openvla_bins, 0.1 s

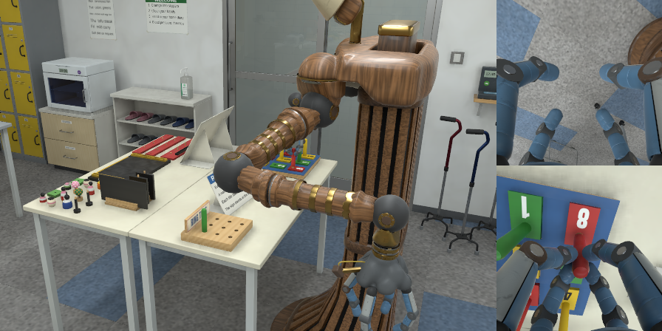R 245 -75 2569, -1 93 36, -85 18 -49, 15, tips 0 -17 178, 19 0 179, 0 18 178, -16 0 178. L 310 368 1148, 0 93 36, -80 -22 56, 80, tips 0 49 179, 49 0 179, 0 -50 179, -50 0 179. Base. Camera 1755, 1 -93 -37

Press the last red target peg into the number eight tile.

128 131 129 128 128 128 0 128 128 128 128 128 128 128 128 128 128 128 128 128 128 128 128 128 128 104 128 128 128 128 128 128 128 128 128 128 128 128 128 128 128
